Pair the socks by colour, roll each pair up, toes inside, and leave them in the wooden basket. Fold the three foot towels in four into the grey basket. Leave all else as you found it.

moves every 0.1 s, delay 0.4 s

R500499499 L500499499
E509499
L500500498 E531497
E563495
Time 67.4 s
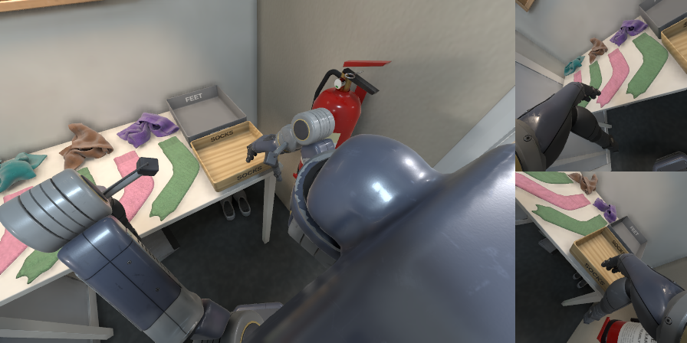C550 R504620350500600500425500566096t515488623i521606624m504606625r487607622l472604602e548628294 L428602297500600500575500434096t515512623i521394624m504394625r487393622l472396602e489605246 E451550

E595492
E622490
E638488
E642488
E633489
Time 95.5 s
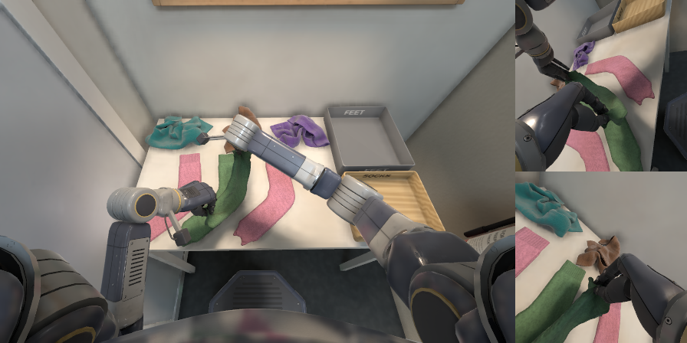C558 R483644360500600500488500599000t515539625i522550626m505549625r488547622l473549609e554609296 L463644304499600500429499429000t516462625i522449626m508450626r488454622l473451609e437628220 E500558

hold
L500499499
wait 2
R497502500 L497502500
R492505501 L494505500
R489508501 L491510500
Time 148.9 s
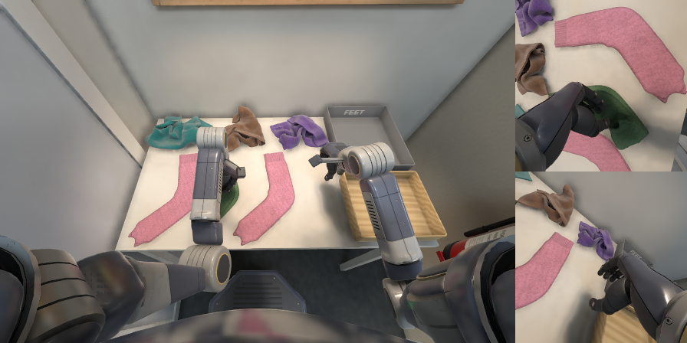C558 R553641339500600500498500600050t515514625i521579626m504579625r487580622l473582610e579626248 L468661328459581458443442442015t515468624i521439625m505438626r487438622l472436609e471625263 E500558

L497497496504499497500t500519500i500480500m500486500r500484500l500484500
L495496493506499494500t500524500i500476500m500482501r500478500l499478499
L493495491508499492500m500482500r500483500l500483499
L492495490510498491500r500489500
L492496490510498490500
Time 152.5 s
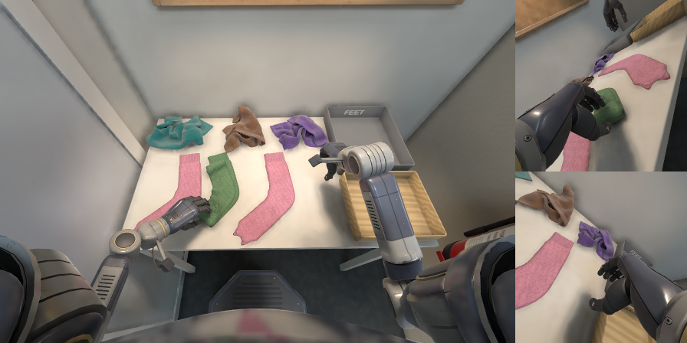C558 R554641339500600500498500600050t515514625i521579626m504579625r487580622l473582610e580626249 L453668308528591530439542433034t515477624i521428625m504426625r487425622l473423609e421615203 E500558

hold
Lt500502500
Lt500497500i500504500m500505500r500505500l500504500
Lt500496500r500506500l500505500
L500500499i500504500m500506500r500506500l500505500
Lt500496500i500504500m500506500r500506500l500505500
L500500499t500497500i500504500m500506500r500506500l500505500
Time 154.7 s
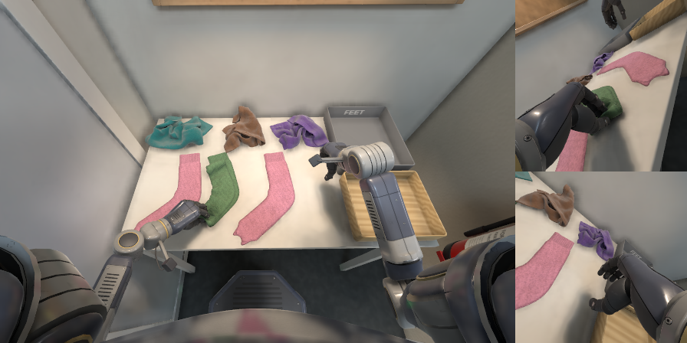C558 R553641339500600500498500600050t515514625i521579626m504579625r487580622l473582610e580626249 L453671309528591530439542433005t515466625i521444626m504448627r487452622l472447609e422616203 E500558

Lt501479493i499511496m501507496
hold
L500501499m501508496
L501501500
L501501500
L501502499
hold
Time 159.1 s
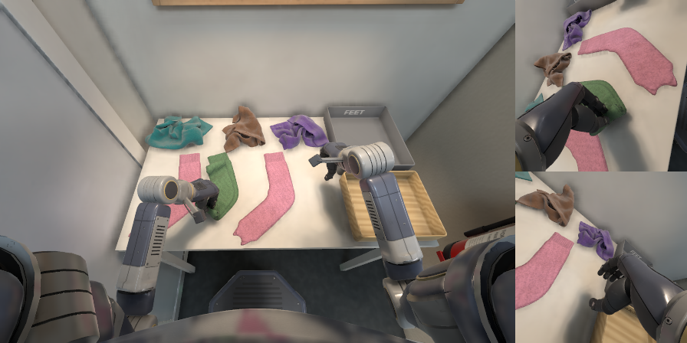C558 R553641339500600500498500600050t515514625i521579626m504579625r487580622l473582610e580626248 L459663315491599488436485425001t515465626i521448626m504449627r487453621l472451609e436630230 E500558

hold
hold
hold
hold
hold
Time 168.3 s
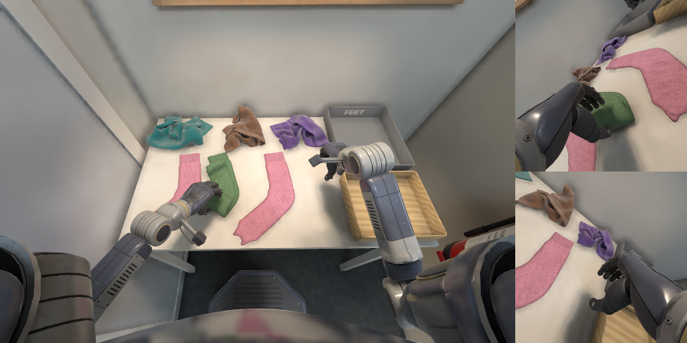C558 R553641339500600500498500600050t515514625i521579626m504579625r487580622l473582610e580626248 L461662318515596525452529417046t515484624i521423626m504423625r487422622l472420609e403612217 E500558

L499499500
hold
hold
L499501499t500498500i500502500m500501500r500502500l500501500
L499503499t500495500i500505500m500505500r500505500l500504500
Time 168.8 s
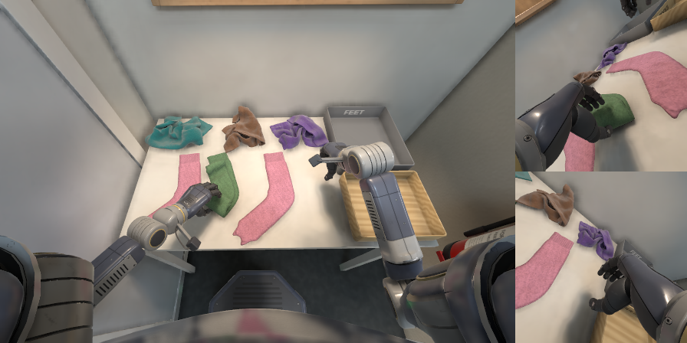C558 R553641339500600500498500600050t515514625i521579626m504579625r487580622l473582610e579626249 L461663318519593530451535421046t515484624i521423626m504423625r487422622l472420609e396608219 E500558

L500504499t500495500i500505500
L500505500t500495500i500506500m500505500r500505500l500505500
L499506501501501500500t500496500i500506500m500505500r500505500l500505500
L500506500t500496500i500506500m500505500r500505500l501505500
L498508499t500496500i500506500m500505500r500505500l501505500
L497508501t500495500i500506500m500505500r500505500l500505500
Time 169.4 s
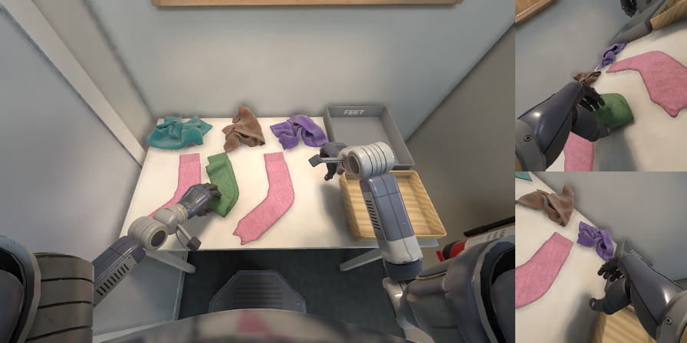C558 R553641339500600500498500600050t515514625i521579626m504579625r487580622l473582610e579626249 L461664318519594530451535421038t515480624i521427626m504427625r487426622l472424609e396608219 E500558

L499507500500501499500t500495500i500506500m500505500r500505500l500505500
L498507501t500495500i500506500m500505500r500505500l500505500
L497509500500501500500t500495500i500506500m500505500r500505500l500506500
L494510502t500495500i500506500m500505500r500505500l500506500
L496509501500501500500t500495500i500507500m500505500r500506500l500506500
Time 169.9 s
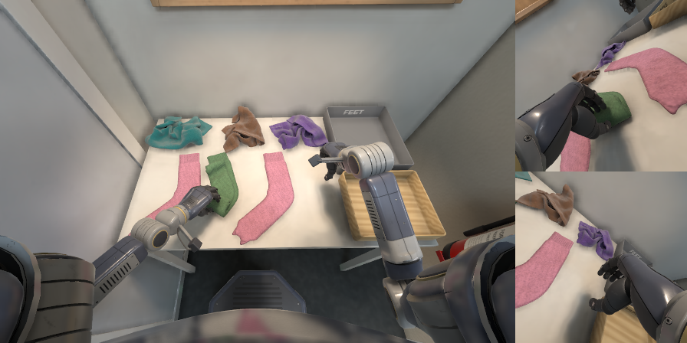C558 R553641340500600501498499600050t515514625i521579626m504579625r487580622l473582610e578626249 L460668319519593531450536421023t515474625i521436626m504434625r487434622l473431609e395608222 E500558

L497509501t500494500i500507499m500505500r500506500l500506500
L496509502t500494500i500508498m500505500r500506500l500506500
L496508502t500493499i500507498m500506499r500506500l500506500
Lt500492499m500507499r501506500l500506500
Lt500496499i499502499m500507499r501506499l501505500
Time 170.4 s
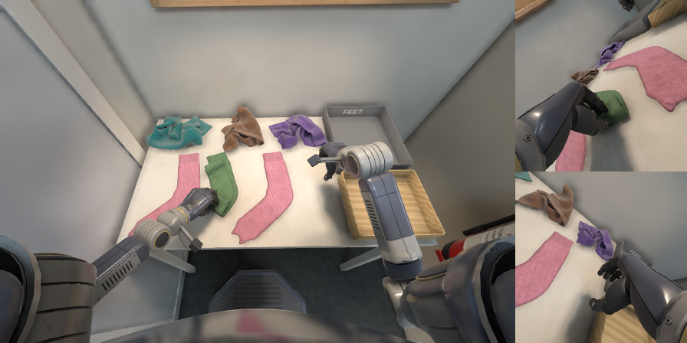C558 R552641340499600501498499600050t515514625i521579626m504579625r487580622l473582610e577626251 L459670320520593532450537422009t515467625i521444627m504442625r487442622l472440609e392608225 E500558

Lm500505499
L495507501499502500500t500489497i499505498
Lt501483495i499508497m501504497
L495503504500500499500t501480493i499510496m501505496
L495502503
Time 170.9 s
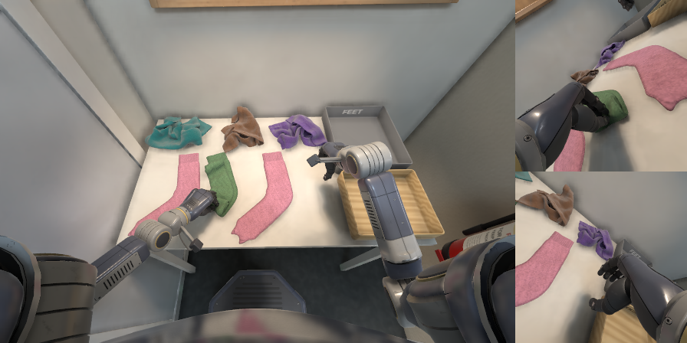C558 R551641340499600501498499600050t515514625i521579626m504579625r487580622l473582610e576626251 L459671321520593532450538422001t515464626i522449626m503446627r488451622l472450610e391608227 E500558

hold
L496504501499501500500m501505498
hold
L496502503500500499500
hold
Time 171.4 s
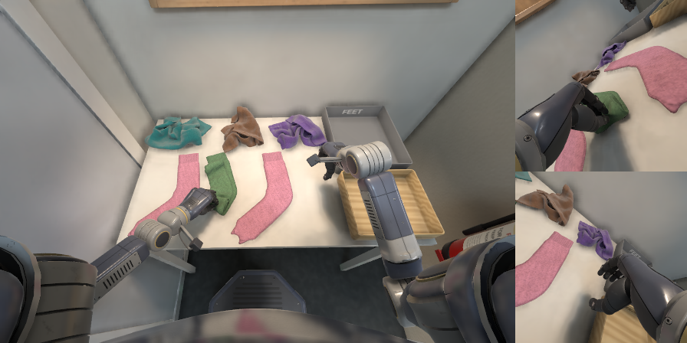C558 R551641340499600501498499600050t515514625i521579626m504579625r487580622l473582610e576626251 L459670322521592533451539422000t515462625i521448626m504448625r488453621l473451610e391608226 E500558

hold
Le509507493
hold
L497501500499500500500e513509490
L500499498497500501500e520513487
L500496499496500503500e526516487
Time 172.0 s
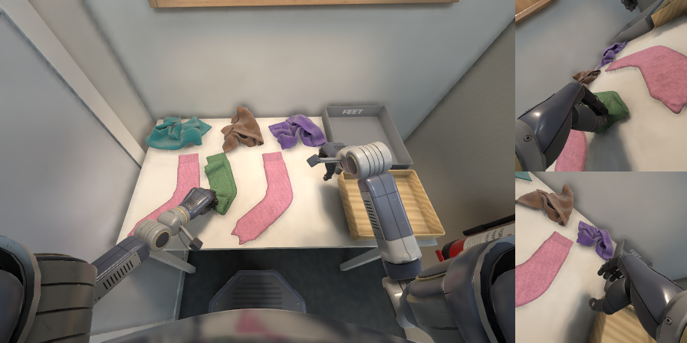C558 R551641340500600501498499600050t515514625i521579626m504579625r487580622l473582610e576626250 L459670321521592533451539422000t515462625i521448626m504448625r488453621l473451610e392608225 E500558

L502493501493500505500e529518491
L503491503490500506500
L502490504489499507500
L500490504489499508500
L500489505489497507500
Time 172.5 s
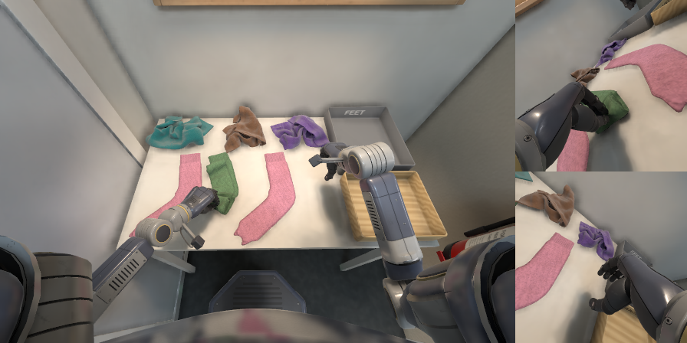C558 R554641339500600500498500600050t515514625i521579626m504579625r487580622l473582610e580626249 L462670321520593530451536421000t515462625i521448626m504448625r488453621l473451610e404613219 E500558

L501488506488496506500
L502488509488496506500
L503488511489495507500
L503490511489495507500
L503492510488495506500
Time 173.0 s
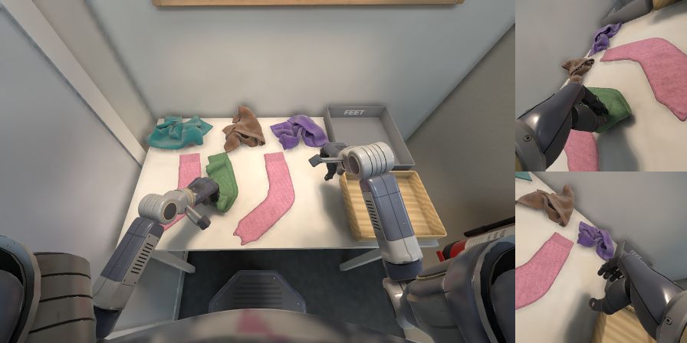C558 R554641339500600500498500600050t515514625i521579626m504579625r487580622l473582610e580626248 L462664323506599509450510414000t515462625i521448626m504448625r488453621l473451610e418623223 E500558

L503495510488495505500
L503497511488495505500
L502499513488494505500
L501500514489493505500
L501501514490493505500
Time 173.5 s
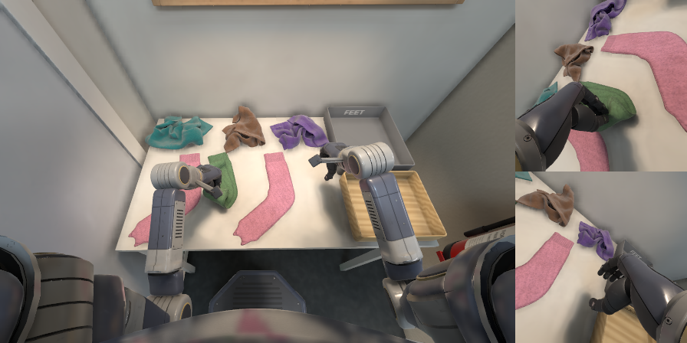C558 R553641339500600500498500600050t515514625i521579626m504579625r487580622l473582610e579626248 L462659328496599489458488410000t515462625i521448626m504448625r488453621l473451610e452631239 E500558

L501502514489493504500
L502503513489493504500
L502504513490493504500
L501505512490493503500
L500506511490494502500
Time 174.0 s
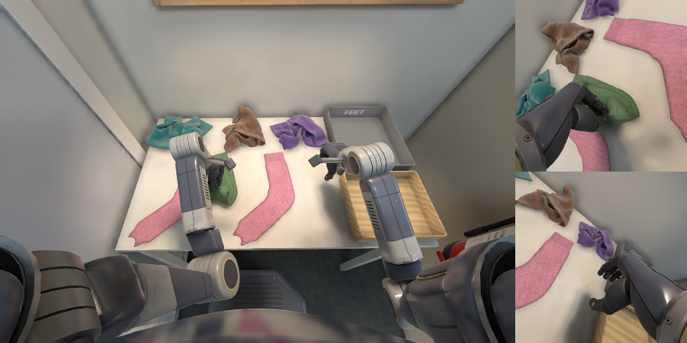C558 R553641339500600500498500600050t515514625i521579626m504579625r487580622l473582610e579626248 L463659335491593464472463412000t515462625i521448626m504448625r488453621l473451610e475624258 E500558

L500509510491494502500
L501512510492495502500
L501514509492495501500
L501515507493495501500
L500512505495496501500
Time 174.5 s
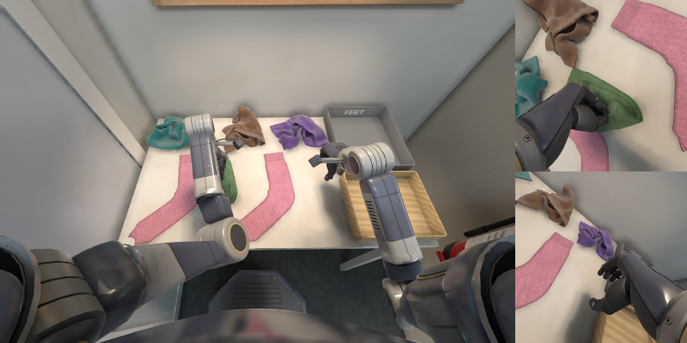C558 R553641339500600500498500600050t515514625i521579626m504579625r487580622l473582610e579626248 L464661341491584446485445418000t515462625i521448626m504448625r488453621l473451610e480616274 E500558

L500509503496498500500
L500505501498499500500
hold
hold
Lt502483494i499510496m500504498
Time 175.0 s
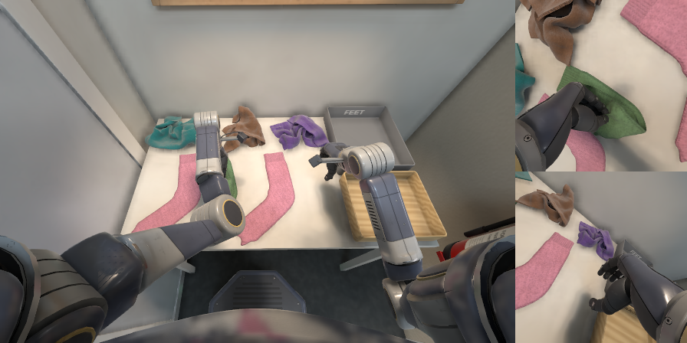C558 R553641339500600500498500600050t515514625i521579626m504579625r487580622l473582610e579626248 L465669345495574433494433426000t515462625i521448626m504448625r488453621l473451610e478610284 E500558

L499499499t501489496i500505498m500500499r499496501l499496500
L499498498t501500499i500496500m500494500r499489501l497489501
L499498497t500507499i500489500m500489500r500486500l499485500
L500498497t500509500i500486501m500490500
L500498497i500491500r500492500l502494499
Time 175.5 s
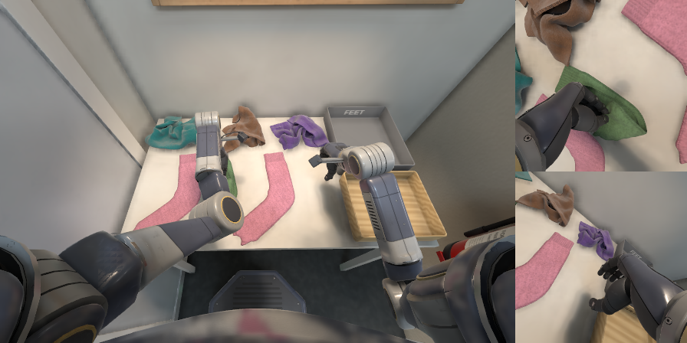C558 R553641339500600500498500600050t515514625i521579626m504579625r487580622l473582610e579626248 L465670345495573432494432427000t515462625i521448626m504448625r488453621l473451610e477609286 E500558

L499498497i500498499m500498500r500496500l501497499
Lt500501500i500501499
Ll500499500
hold
hold
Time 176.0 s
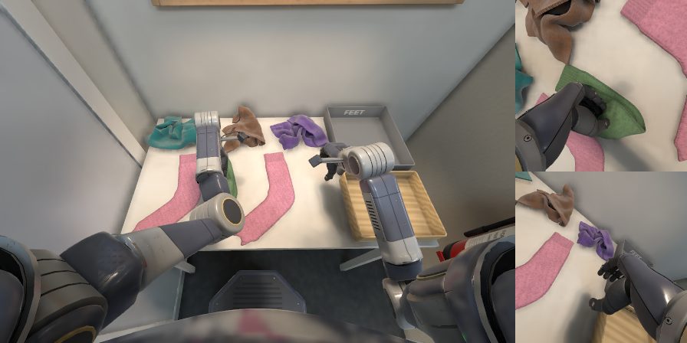C558 R553641339500600500498500600050t515514625i521579626m504579625r487580622l473582610e579626248 L465669344495573432494432427018t515469624i521436626m504436625r487437622l472436609e477610285 E500558

hold
L500499502
L500499505
L499498507
L499498508
L500497508
L500496506502500500500
L500494504504500500500
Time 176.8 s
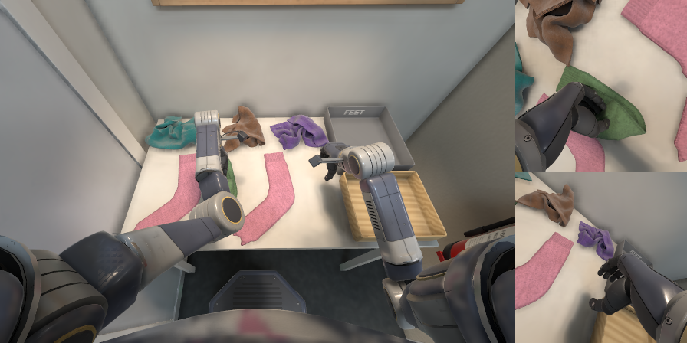C558 R553641339500600500498500600050t515514625i521579626m504579625r487580622l473582610e579626248 L465669345495573432494432427018t515470624i521437625m504436625r487436622l472434609e477609286 E500558

L500492502505500500500
L500490501505500499500
L499489501505500499500
L500488500505500500500
L500487500504500500500
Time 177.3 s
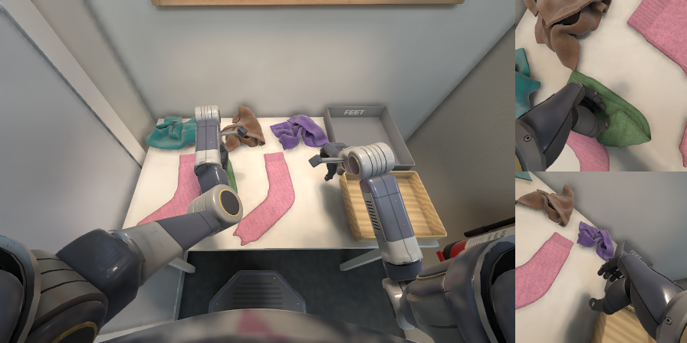C558 R553641339500600500498500600050t515514625i521579626m504579625r487580622l473582610e579626248 L465667350495575434494434425018t515470624i521437625m504436625r487436622l472434609e476607288 E500558

L499489499503500500500
L499491499503500500500
hold
hold
hold
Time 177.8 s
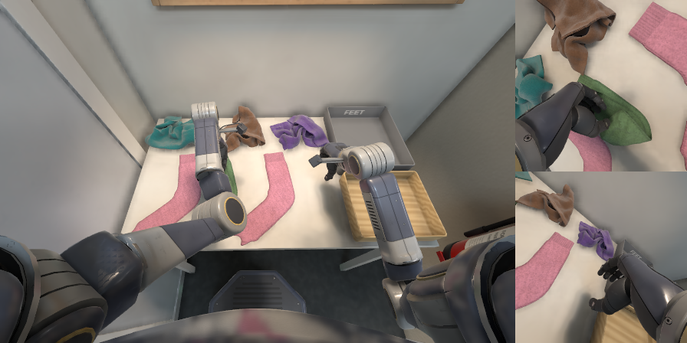C558 R553641339500600500498500600050t515514625i521579626m504579625r487580622l473582610e579626248 L465661351496581441494441420018t515470624i521437625m504436625r487436622l472434609e479609285 E500558

hold
L499499499
L498499499 B500498500
L496499499 B501496500
L495499498 B501495500
L493500498 B501493500
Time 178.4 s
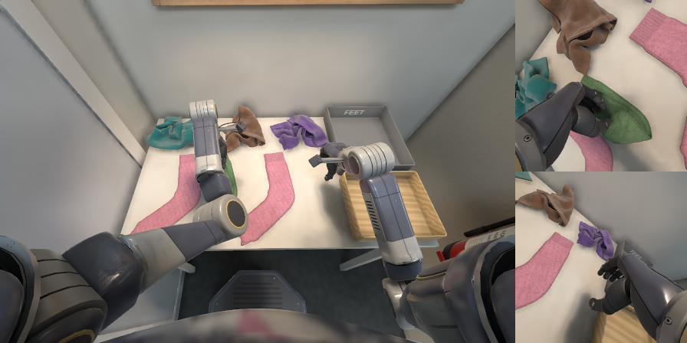C558 R553641339500600500498500600050t515514625i521579626m504579625r487580622l473582610e579626248 L465659351495582443494443418018t515470624i521437625m504436625r487436622l472434609e479609284 E500558

L491500498e500499502 B501491500
L490499497 B502490501
L490499497 B502489501
L487500497 B502488501
L486500497 B502487500
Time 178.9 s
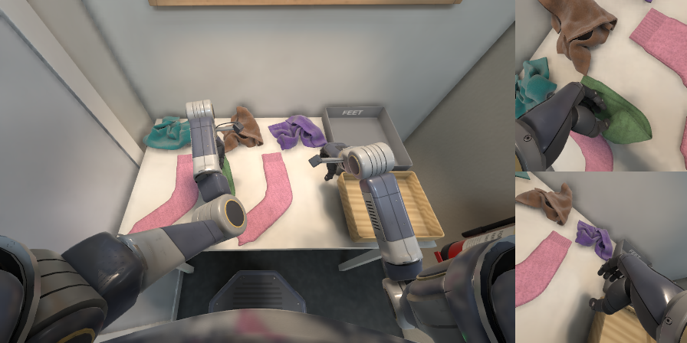C558 R553641339500600500498500600050t515514625i521579626m504579625r487580622l473582610e579626248 L462659351496582443494443418018t515470624i521437625m504436625r487436622l472434609e478610284 E500558

L486499497 B502486500
L486499497 B502485500
L485500497 B502484501
L485500497 B503484501
L485499497 B503484501
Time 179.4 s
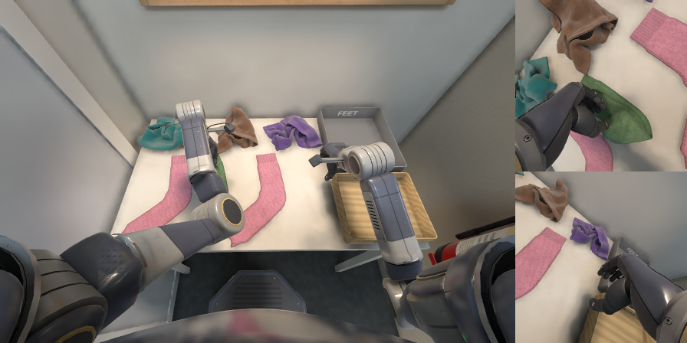C558 R553641339500600500498500600050t515514625i521579626m504579625r487580622l473582610e579626248 L456659350496582443494443418018t515470624i521437625m504436625r487436622l472434609e477610285 E500558

L485499497 B502484500
L485500496 B502484501
L485499496 B502485501
L486499497 B502486501
L487500498 B502487500
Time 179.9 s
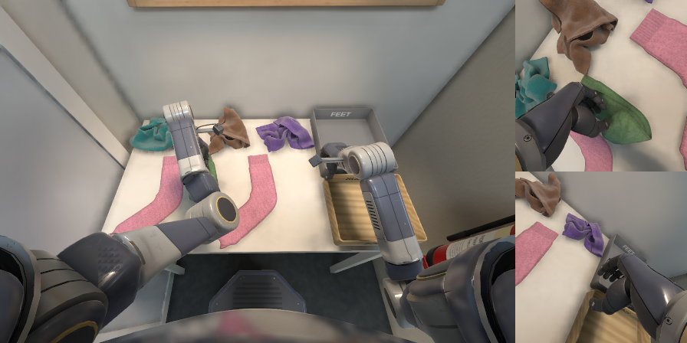C558 R553641339500600500498500600050t515514625i521579626m504579625r487580622l473582610e579626248 L448659349496582443494443418018t515470624i521437625m504436625r487436622l472434609e474611286 E500558

L488500497 B502488500
L489500497 B502489500
L490499498 B502491501
L492499498 B502492501
L493500498 B501494500
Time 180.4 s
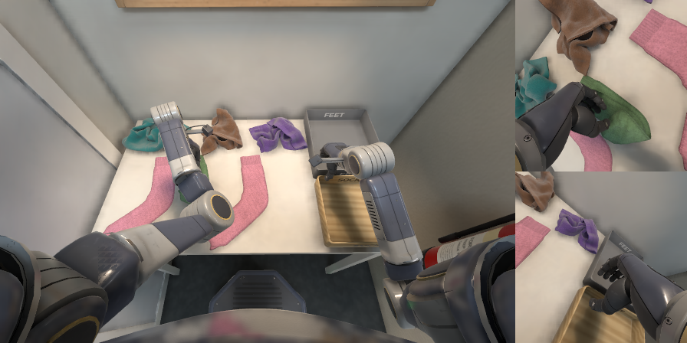C558 R553641339500600500498500600050t515514625i521579626m504579625r487580622l473582610e579626248 L441659348496582443494443418018t515470624i521437625m504436625r487436622l472434609e471611287 E500558

L495500498 B500495500
L497499499
L498499499 B500499500
hold
hold
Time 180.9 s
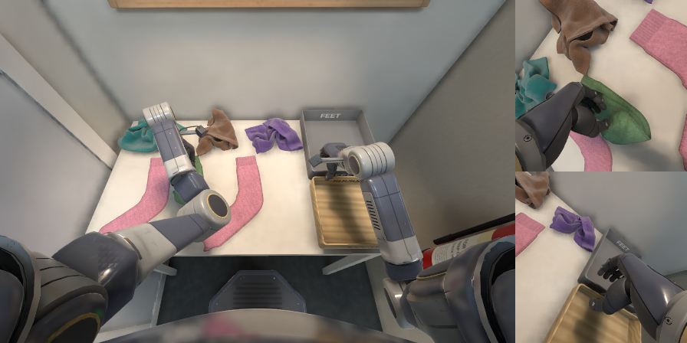C558 R553641339500600500498500600050t515514625i521579626m504579625r487580622l473582610e579626248 L436659346495582443494443418018t515470624i521437625m504436625r487436622l472434609e469612287 E500558

hold
hold
L500499498500501500500
hold
hold
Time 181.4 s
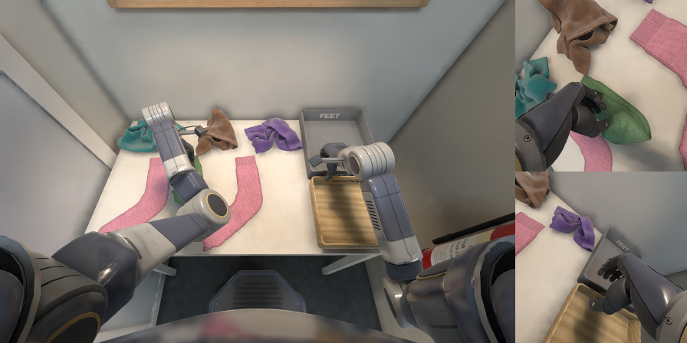C558 R553641339500600500498500600050t515514625i521579626m504579625r487580622l473582610e579626248 L436659347496582443494443418018t515470624i521437625m504436625r487436622l472434609e469612288 E500558

hold
L500498496503501499500t500508500i500492500m500492500r500492500l500492500
L499497492507501499500t500516500i500484500m500485500r500486500l500487500
L499496488510502499500m500486500r500486500l501487500
L499495485513503498500l500492500
L499496483514503498500l500496500
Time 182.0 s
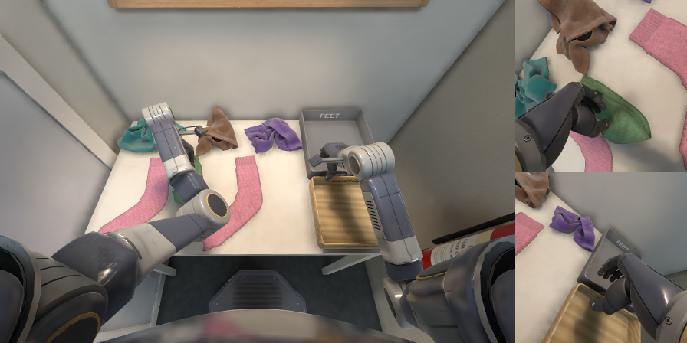C558 R553641339500600500498500600050t515514625i521579626m504579625r487580622l473582610e579626248 L436659347495582443493443418018t515470624i521437625m504436625r487436622l472434609e469612288 E500558

L498497482515503498500
L498498482516503497500
L498499482516504497500
L497500482516504497500e485516456
L497502482515504496500
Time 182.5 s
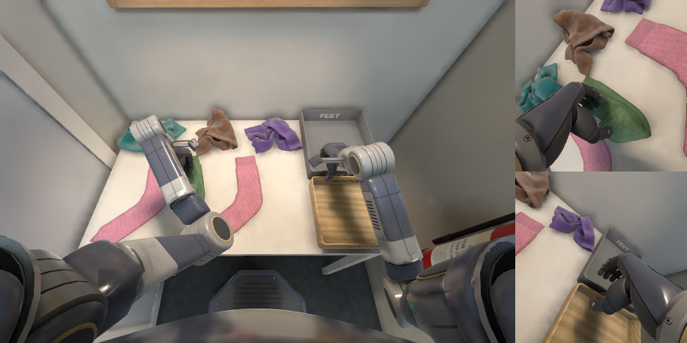C558 R553641339500600500498500600050t515514625i521579626m504579625r487580622l473582610e579626248 L435657341495592461488461409049t515485624i521421625m504421625r487421622l472419609e471619275 E500558

L498503485512503496500
L497501490510503498500
L496500493510503499500e434502454
L498503491510503497500e426492451
L499507485510503496500e437482450
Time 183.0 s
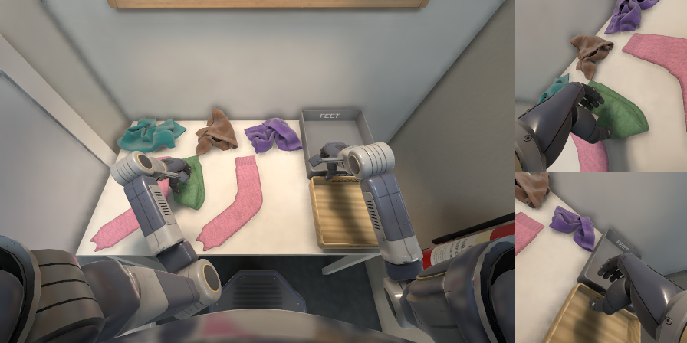C558 R553641339500600500498500600050t515514625i521579626m504579625r487580622l473582610e579626248 L434658333498600491480491402050t515486624i521421625m504420625r487420622l472418609e463629250 E500558

L499507484511503496500
L499507487509503496500
L499505492506502498500
hold
L500500499
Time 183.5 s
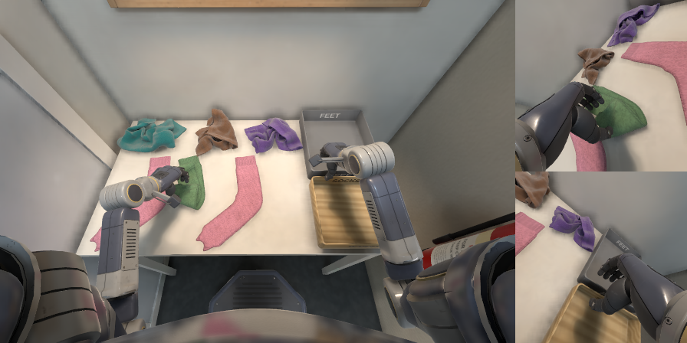C558 R554641339500600500498500600050t515514625i521579626m504579625r487580622l473582610e580626248 L434659329502599510474511404050t515486624i521421625m504420625r487420622l472418609e430628224 E500558

hold
hold
L501502497503500499500
L502504495505501498500
L502507494506502498500
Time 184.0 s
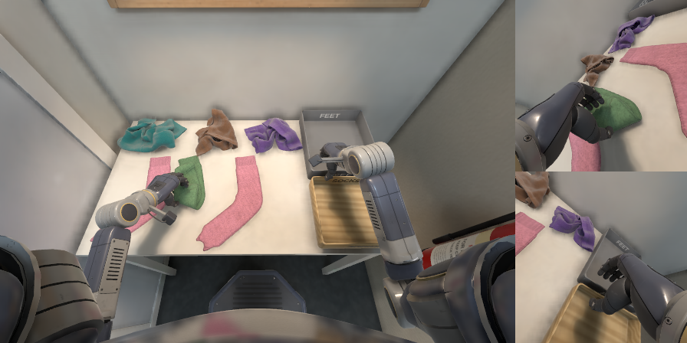C558 R553641339500600500498500600050t515514625i521579626m504579625r487580622l473582610e580626249 L433661326506598520472521406050t515486624i521421625m504420625r487420622l472418609e424623215 E500558

L501509495507501498500
L500511496
L500512498
L501512500
L501511501
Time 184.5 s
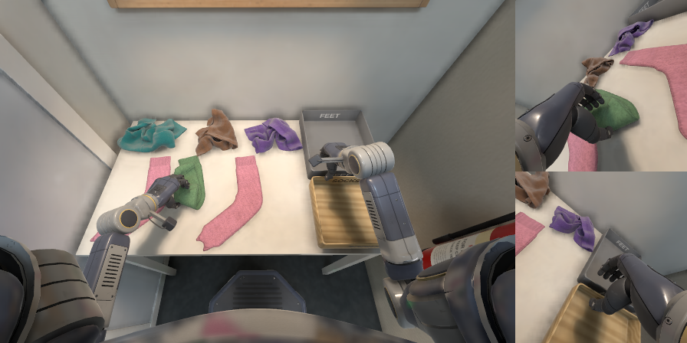C558 R553641339500600500498500600050t515514625i521579626m504579625r487580622l473582610e580626249 L434663325508596526471527408050t515486624i521421625m504420625r487420622l472418609e421620211 E500558

L501509501
L501506501
L500503501
L500501500
hold
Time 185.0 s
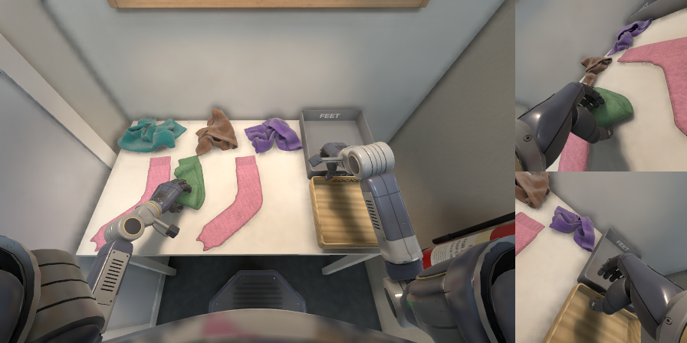C558 R553641339500600500498500600050t515514625i521579626m504579625r487580622l473582610e580626249 L434669324509595529471530409050t515486624i521421625m504420625r487420622l472418609e420619210 E500558

hold
Lt500494500i500505500m500505500r500505500l500504500
hold
L500501499501500500500i500505500m500505500r500505500l500504500
L500500499t500496500i500504500m500505500r500505500l500504500
Lt500496500i500504500m500505500r500505500l500505500
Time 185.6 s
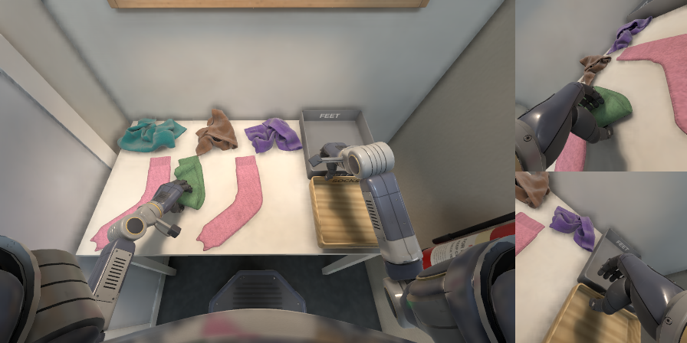C558 R553641339500600500498500600050t515514625i521579626m504579625r487580622l473582610e580626249 L434671325509595529471530409050t515486624i521421625m504421625r487420622l472418609e420619211 E500558

Li500504500m500505500r500505500l500505500
Lt500496500i500504500m500505500r500505500l500505500
Lt500496500i500504500m500505500r500505500l500505500
Lt500496500i500504500m500505500r500505500l500505500
Lt500496500i500504500m500505500r500505500l500505500
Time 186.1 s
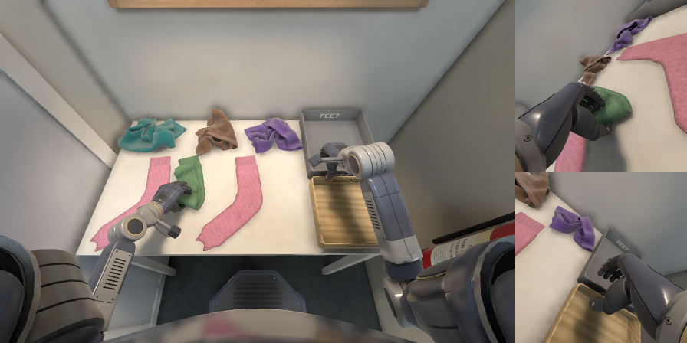C558 R554641339500600500498500600050t515514625i521579626m504579625r487580622l473582610e580626249 L434671325509595530471531409035t515478624i521428625m504428625r487428622l472425609e420619211 E500558

Lt500495500i500505500m500506500r500505500l500505500
Lt500495500i500505500m500506500r500505500l500506500
Lt499495500i500505500m500506500r500505500l500506500
Lt499495500i500505500m500506499r500505500l500506500
Lt500494500i500505500m500507499r500506500l501506500
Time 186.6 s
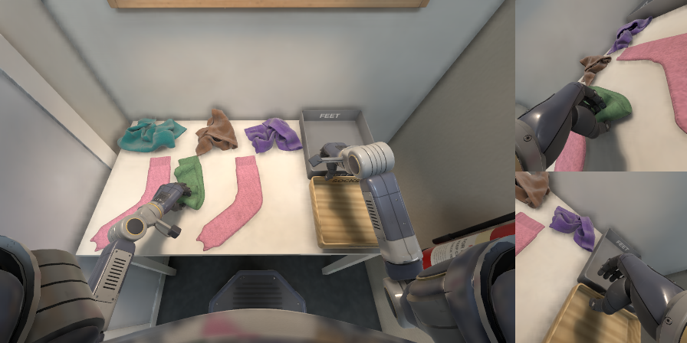C558 R553641339500600500498500600050t515514625i521579626m504579625r487580622l473582610e580626249 L434671325509595530471531409022t516473625i521435625m504436626r487437622l472434609e420619211 E500558

Lt500494500i500506500m500507499r500506500l501506500
Lt500493499i500506499m500506499r500506500l500506500
Lt500491499i500508499m500507499r500506499l500506500
Lt500496499i500508499m500503499r500506499
Li500508499
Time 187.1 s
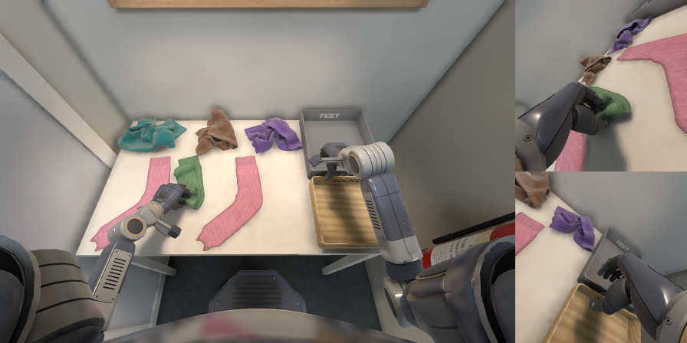C558 R553641339500600500498500600050t515514625i521579626m504579625r487580622l473582610e580626249 L434671325509595530471531409010t515467625i521441626m504443626r487445622l472444609e420619211 E500558

Lt501488497i499506498m500506498
Lt501481495i499508497m500507498
Lt502477493i499509496m501508497
Lt502476492i499509496
L500501499i499509496m501508496
